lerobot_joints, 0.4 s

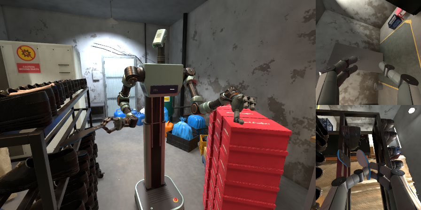R joints -50 8 126 -102 -65 109, 271 -452 105, 54 -83 16, -7 15 99, 0, tips 0 -6 142, 12 9 144, -12 8 144. L joints 36 -4 86 -138 56 155, 749 70 254, 78 -60 -20, -29 -6 -96, 49, tips 0 34 146, 12 -33 146, -12 -33 147. Torso joints 855. Camera 1129 -439 407, -91 35 -21, 36 93 0
{"right_j1.pos": -50.2, "right_j2.pos": 7.6, "right_j3.pos": 126.4, "right_j4.pos": -102.2, "right_j5.pos": -65.2, "right_j6.pos": 108.8, "right_grip.pos": 0, "right_thumb_x.pos": 0.0, "right_thumb_y.pos": -6.1, "right_thumb_z.pos": 142.0, "right_index_x.pos": 11.5, "right_index_y.pos": 9.1, "right_index_z.pos": 144.5, "right_middle_x.pos": -11.5, "right_middle_y.pos": 7.6, "right_middle_z.pos": 144.4, "left_j1.pos": 36.0, "left_j2.pos": -4.3, "left_j3.pos": 85.9, "left_j4.pos": -138.5, "left_j5.pos": 55.8, "left_j6.pos": 154.9, "left_grip.pos": 39, "left_thumb_x.pos": 0.0, "left_thumb_y.pos": 33.7, "left_thumb_z.pos": 145.7, "left_index_x.pos": 11.5, "left_index_y.pos": -32.8, "left_index_z.pos": 146.3, "left_middle_x.pos": -11.5, "left_middle_y.pos": -32.6, "left_middle_z.pos": 146.5, "t1.pos": 854.9}

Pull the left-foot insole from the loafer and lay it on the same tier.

{"right_j1.pos": -35.9, "right_j2.pos": 16.8, "right_j3.pos": 111.1, "right_j4.pos": -85.7, "right_j5.pos": -89.9, "right_j6.pos": 105.7, "right_grip.pos": 0, "right_thumb_x.pos": 0.0, "right_thumb_y.pos": 14.9, "right_thumb_z.pos": 129.7, "right_index_x.pos": 11.5, "right_index_y.pos": -10.8, "right_index_z.pos": 134.3, "right_middle_x.pos": -11.5, "right_middle_y.pos": -12.1, "right_middle_z.pos": 134.2, "left_j1.pos": 35.9, "left_j2.pos": -4.3, "left_j3.pos": 86.0, "left_j4.pos": -138.5, "left_j5.pos": 55.8, "left_j6.pos": 154.9, "left_grip.pos": 39, "left_thumb_x.pos": 0.0, "left_thumb_y.pos": 33.1, "left_thumb_z.pos": 145.3, "left_index_x.pos": 11.5, "left_index_y.pos": -32.6, "left_index_z.pos": 146.3, "left_middle_x.pos": -11.5, "left_middle_y.pos": -32.9, "left_middle_z.pos": 146.6, "t1.pos": 854.9}
